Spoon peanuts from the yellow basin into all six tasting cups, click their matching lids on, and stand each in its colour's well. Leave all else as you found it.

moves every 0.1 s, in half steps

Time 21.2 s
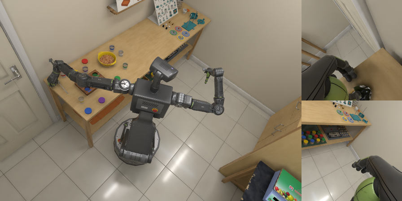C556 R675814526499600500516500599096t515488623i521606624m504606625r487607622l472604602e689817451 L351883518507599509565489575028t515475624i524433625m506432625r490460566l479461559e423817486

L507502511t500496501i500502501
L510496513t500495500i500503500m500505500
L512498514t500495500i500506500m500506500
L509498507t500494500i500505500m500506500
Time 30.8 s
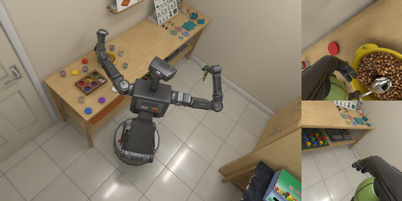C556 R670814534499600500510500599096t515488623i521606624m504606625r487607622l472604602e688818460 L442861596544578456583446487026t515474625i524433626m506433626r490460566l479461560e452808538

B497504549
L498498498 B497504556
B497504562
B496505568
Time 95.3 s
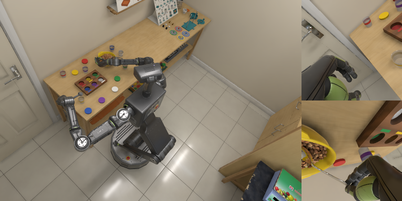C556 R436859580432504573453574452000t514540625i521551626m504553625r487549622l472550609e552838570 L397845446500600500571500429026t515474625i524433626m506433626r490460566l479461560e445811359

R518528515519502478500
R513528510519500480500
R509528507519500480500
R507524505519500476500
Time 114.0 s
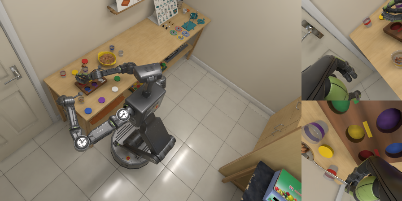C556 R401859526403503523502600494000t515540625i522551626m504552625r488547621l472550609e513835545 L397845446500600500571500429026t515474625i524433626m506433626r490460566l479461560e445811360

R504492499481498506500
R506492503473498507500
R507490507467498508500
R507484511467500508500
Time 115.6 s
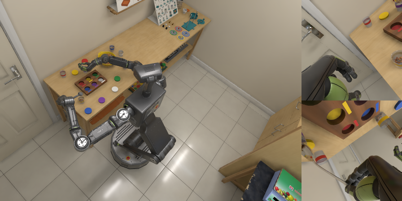C556 R405842543402501519485553416000t515540625i521551626m504552625r488548621l472550609e528842556 L397845446500600500571500429026t515474625i524433626m506433626r490460566l479461560e445811359

R511480538467500508500
R513482538467500508500
R513486538467500508500
R511490536471500508500
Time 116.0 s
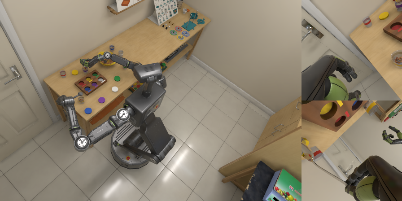C556 R407839551402501519482529406000t515540625i521551626m504552625r488548621l472550609e530846555 L397845446500600500571500429026t515474625i524433626m506433626r490460566l479461560e445811359

R508492527477500507500
hold
R503496504496500501500
R502496500r500498499
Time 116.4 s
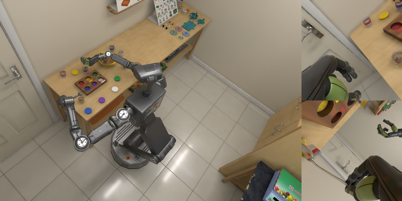C556 R408839554402500519482521404000t515540625i521551626m504552625r488548621l472550609e530848554 L397845446500600500571500429026t515474625i524433626m506433626r490460566l479461560e445811359

hold
hold
hold
R504468499502500500500
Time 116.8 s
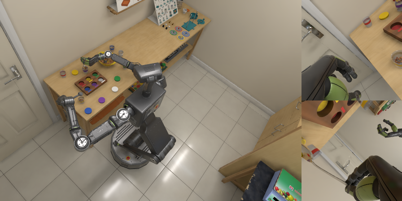C556 R408838554402500519482521404000t515540625i521551626m504552625r488549622l472550609e530848554 L397845446500600500571500429026t515474625i524433626m506433626r490460566l479461560e445811359

R503442494506502499500
R502444486517504494500
R503468480527506492500e501456522
R512486498526516489500
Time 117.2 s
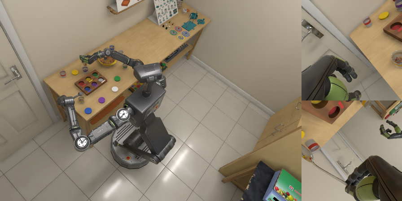C556 R408829551403502523479535409000t514540624i521551626m504552625r488549622l472550609e530840558 L397845446500600500571500429026t515474625i524433626m506433626r490460566l479461560e445811359

R525500522520528488500
R531508536515532490500
R533510541511534491500
R531512542511534491500
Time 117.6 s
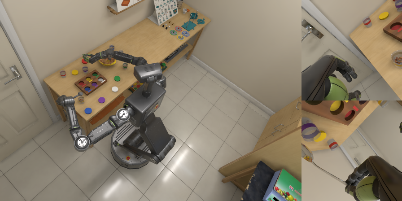C556 R414831560411505545462547420000t514540624i521551626m504552625r488549622l472550609e536836564 L397845446500600500571500429026t515474625i524433626m506433626r490460566l479461560e445811359

R531512542511534491500
R531512542511534491500
R531510542511536491500
R531510542513536492500
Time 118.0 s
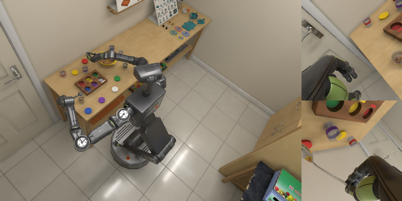C556 R421834570426506567447557437000t514540624i521551626m504552625r488549622l472550609e538837565 L397845446500600500571500429026t515474625i524433626m506433626r490460566l479461560e445811359

R531512542513534490500
R531514542511534489500
R529512540511534491500
R526510536511530493500
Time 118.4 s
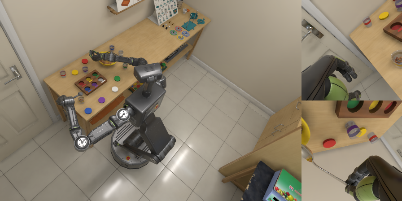C556 R427837579445503583438566457000t514540624i521551626m504552625r488549622l472550609e537838564 L397845446500600500571500429026t515474625i524433626m506433626r490460566l479461560e445811359

R521506527509522495500
R512504516504512497500
R505500505
R504498501
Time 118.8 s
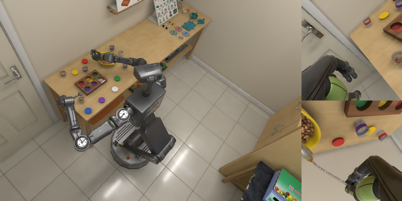C556 R429838582452502588437568464000t514540624i521551626m504552625r488549622l472550609e536838563 L397845446500600500571500429026t515474625i524433626m506433626r490460566l479461560e445811359

hold
R504502501
R504526501498500502500
R506550499495500505500
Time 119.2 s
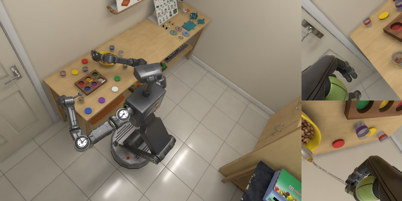C556 R429842582452502588436567463000t514540624i521551626m504552625r488549622l472550609e537840563 L397845446500600500571500429026t515474625i524433626m506433626r490460566l479461560e445811359

R506560501
R506556501
R506550501502500498500
R508544503503500494500
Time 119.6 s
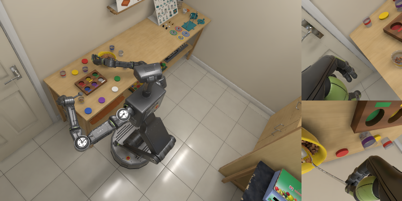C556 R430855582452502588436567463000t514540624i521551625m504553625r487549622l472550609e540846562 L397845446500600500571500429026t515474625i524433626m506433626r490460566l479461560e445811359

R515536508508500485500
R523532511511500477500
R523528511511500475500
R519528509511500475500
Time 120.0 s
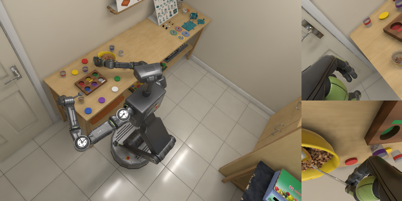C556 R434861584452503588446578468000t514540624i521551625m504553625r487550622l472550609e541846562 L397845446500600500571500429026t515474625i524433626m506433626r490460566l479461560e445811359

R513528506511500475500
R508528503513500476500
R504526501514502474500t505528487
R502524498514502470500
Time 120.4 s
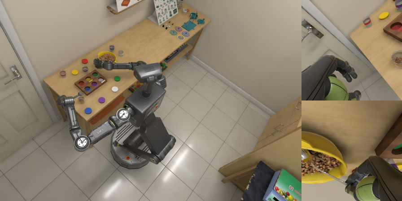C556 R435868585453503588465591478000t514540624i521551625m504553625r487550622l472550609e538845561 L397845446500600500571500429026t515474625i524433626m506433626r490460566l479461560e445811359

R499516496516500468500
R494504497518502470500
R492494497522506483500
R490484497529510498500
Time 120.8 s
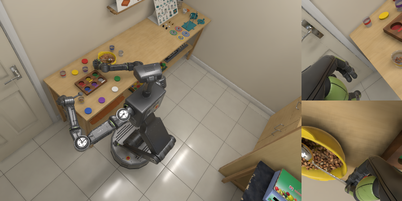C556 R433869584455497589480598494000t515540625i521551625m504552625r488548621l472550609e530843558 L397845446500600500571500429026t515474625i524433626m506433626r490460566l479461560e445811359

R493480495529510506500
R494478497523508509500
R500472498505502509500
R504462499487496510500
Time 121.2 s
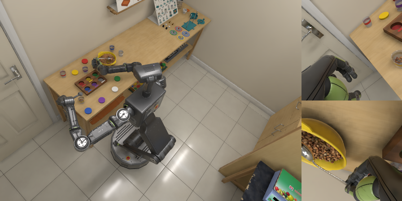C556 R432865584460484590475597506000t515540625i521551625m504552625r488548621l472550609e527843555 L397845446500600500571500429026t515474625i524433626m506433626r490460566l479461560e445811359

R508454501476494513500
R510454501474492513500
R510454501474490513500
R510458503474490511500
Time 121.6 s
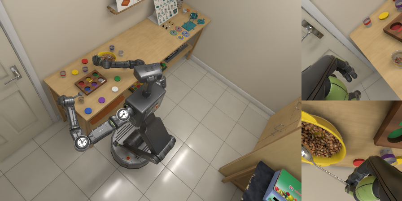C556 R434855584455499589466593484000t515540625i521551625m504552625r488548621l472550609e532839560 L397845446500600500571500429026t515474625i524433626m506433626r490460566l479461560e445811359

R506470503476488501500
R500482500477486489500
R497490496479484479500
R493500493483484474500t504528487i498477488r500499500
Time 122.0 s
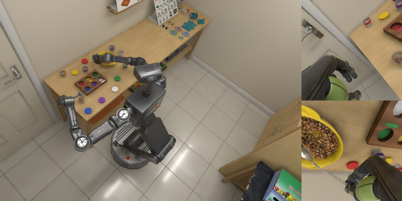C556 R433852583447518583478591466000t515540625i521551625m504552625r488548621l472550609e533835563 L397845446500600500571500429026t515474625i524433626m506433626r490460566l479461560e445811359

R491510493501492476500
R491520491521502481500
R491524491530508484500m500497498r500497499
R493522495532510486500
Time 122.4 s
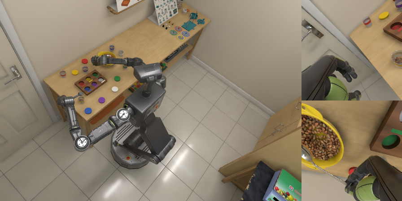C556 R430857582450513586491598480000t515540625i521551626m504552625r487549622l472550609e527833559 L397845446500600500571500429026t515474625i524433626m506433626r490460566l479461560e445811359

R494520499530508488500
R496516501524506489500
R500508500513504494500
hold
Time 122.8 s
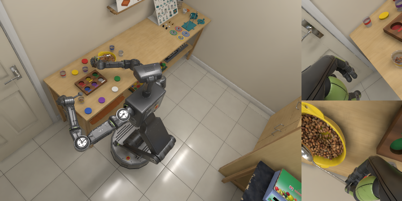C556 R429860582454504589497600494000t515540625i521551626m504552625r487548622l472550609e522834554 L397845446500600500571500429026t515474625i524433626m506433626r490460566l479461560e445811359

hold
hold
hold
hold
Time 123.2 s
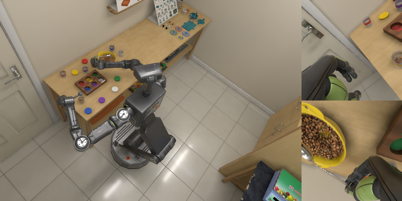C556 R429860582454504589497600494000t515540625i521551626m504552625r487548622l472550609e522834554 L397845446500600500571500429026t515474625i524433626m506433626r490460566l479461560e445811359

R505492493496490503500
R508486485491482509500
R513480480486476512500
R513478476484470514500
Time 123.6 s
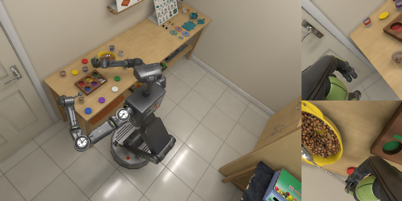C556 R430857578442507581492599485000t515540625i521551626m504552625r487548622l472550609e527834559 L397845446500600500571500429026t515474625i524433626m506433626r490460566l479461560e445811359

R515474478484468514500
R519476480484468514500
R520478485482468514500
R522478487482468514500t503528487m500498499
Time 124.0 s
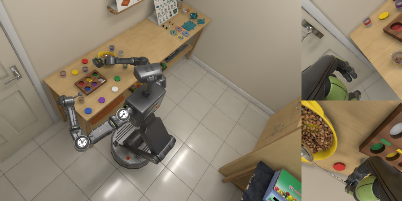C556 R433852573423510563487594470000t515540625i521551626m504552625r487548622l472550609e540835566 L397845446500600500571500429026t515474625i524433626m506433626r490460566l479461560e445811359

R523478491484468514500
R525480495484468514500
R525480497484466516500
R524482499484466516500
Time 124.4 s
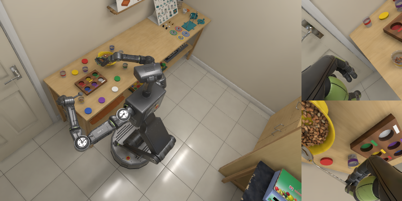C556 R437848571409507542486588455000t515540625i521551626m504553625r487548622l472550609e553836571 L397845446500600500571500429026t515474625i524433626m506433626r490460566l479461560e445811359

R526484503482468514500
R527484508480470514500
R523490511476476515500
R517498512472484512500
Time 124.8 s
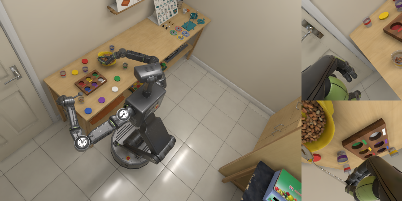C556 R442846572403502523487577438000t515540625i521551626m504553625r487548622l472550609e564836573 L397845446500600500571500429026t515474625i524433626m506433626r490460566l479461560e445811359

R508508513470492510500
R505518511473498508500
R503534506483500506500
R503544504498500502500r501497498
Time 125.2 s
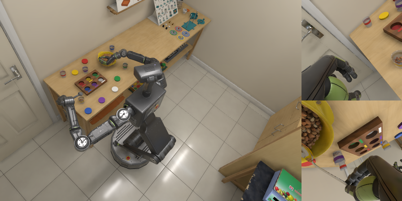C556 R443852574402501521484566426000t515540625i521551626m504553625r487548622l472550609e566842571 L397845446500600500571500429026t515474625i524433626m506433626r490460566l479461560e445811359

R505544507508500499500
R506538513515500496500
R507532521523500495500e501492504
R507530523527500493500e501490504
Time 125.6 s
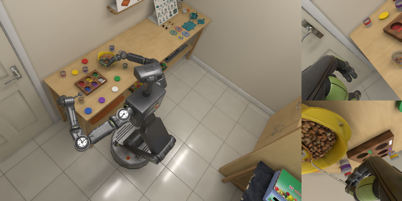C556 R443860577402500521486575436000t514540624i521551626m504553625r487549622l472550609e567844571 L397845446500600500571500429026t515474625i524433626m506433626r490460566l479461560e445811359

R508528519527500492500
R506530513527500492500
R505528511529500494500
R503524506531500492500
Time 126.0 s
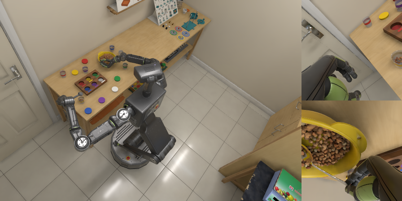C556 R444867580402501521491588454000t514540624i521551625m504553625r487549622l472550609e567843571 L397845446500600500571500429026t515474625i524433626m506433626r490460566l479461560e445811359

R502516500533500492500
R501508492534500490500
R499498490528496484500
R499488490519494476500
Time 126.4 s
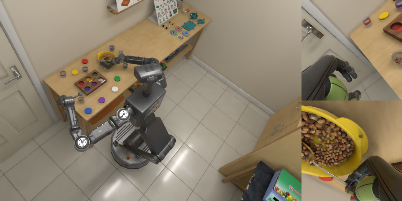C556 R444868579402507520502597474000t515540624i521551626m504553625r487548621l472550609e565841572 L397845446500600500571500429026t515474625i524433626m506433626r490460566l479461560e445811359

R501480490512490471500
R501474492504490472500
R501468496496496485500
R500466498490500501500
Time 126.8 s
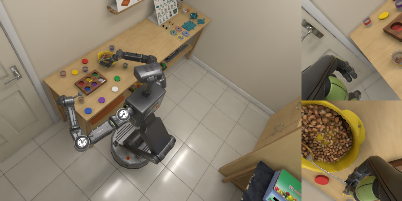C556 R443864577403521515517596476000t515540624i521551626m504553625r487548621l472550609e559835573 L397845446500600500571500429026t515474625i524433626m506433626r490460566l479461560e445811359

R502464500484504514500
R504462503481508522500
R503460504480510526500
R503462506482510526500
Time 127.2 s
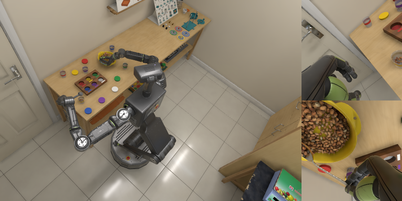C556 R443855578402508519500593462000t515540624i521551626m504553625r487548621l472550609e563836573 L397845446500600500571500429026t515474625i524433626m506433626r490460566l479461560e445811359

R502476500493512525500
R501490494505514527500
R498502488515516526500
R496510485521516523500
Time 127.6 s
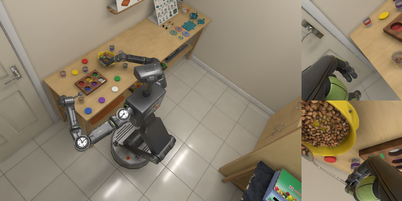C556 R443853577405489529479592468000t515540624i521551626m504553625r487548621l472550609e567841572 L397845446500600500571500429026t515474625i524433626m506433626r490460566l479461560e445811359

R496514485525508507500
R498516488526498487500
R499514492525494475500
R503514492522492473500
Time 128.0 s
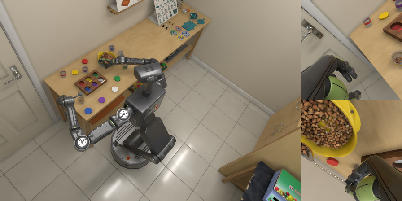C556 R442857574404491527486598483000t515540624i521551626m504553625r487548621l472550609e565842571 L397845446500600500571500429026t515474625i524433626m506433626r490460566l479461560e445811359

R505514495518492474500
R504510497515494480500
R504504499510498489500
hold
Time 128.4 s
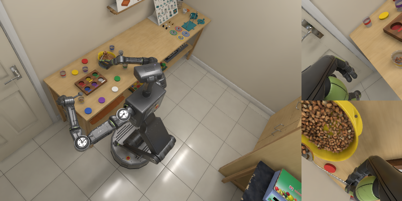C556 R442860573403502522501600494000t515540624i521551626m504553625r487548621l472550609e562839572 L397845446500600500571500429026t515474625i524433626m506433626r490460566l479461560e445811359

R502498500500500498500
hold
hold
hold
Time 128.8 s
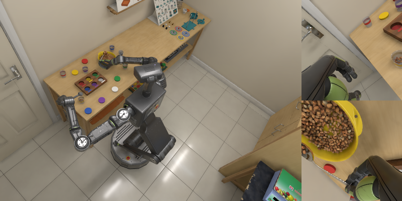C556 R442860573403503522502600494000t515540624i521551626m504553625r487548621l472550609e561839572 L397845446500600500571500429026t515474625i524433626m506433626r490460566l479461560e445811359

hold
hold
hold
R520498517502508502500
